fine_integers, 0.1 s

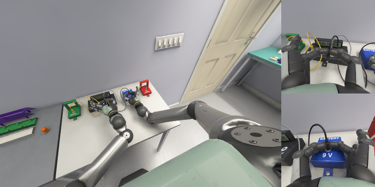R 711 -174 854, 99 10 -10, 10 -99 -5, 4, tips 0 -13 129, 23 80 144, 0 8 132, -23 79 144. L 640 22 924, 96 21 -16, 19 -97 -11, 0, tips 0 11 130, 23 -78 145, 0 -5 132, -23 -88 140. Base. Camera 126 -32 1478, 63 -27 -73, -39 -92 0
71098,-17412,85447,-22623,-582,-20314,402,0,-1350,12866,2303,8000,14416,0,822,13151,-2303,7949,14397,63987,2160,92359,-22377,-1106,-18845,0,0,1083,12962,2303,-7769,14511,0,-507,13169,-2303,-8836,14048,0,0,0

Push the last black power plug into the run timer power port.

71171,-17402,85333,-22591,-543,-20311,1680,0,-2250,13066,2303,9800,13316,0,2022,13051,-2303,9949,13197,64021,2157,92385,-22377,-1109,-18845,0,0,-10,12294,2303,-7759,14519,0,1237,11973,-2303,-8858,14040,6,-2,3
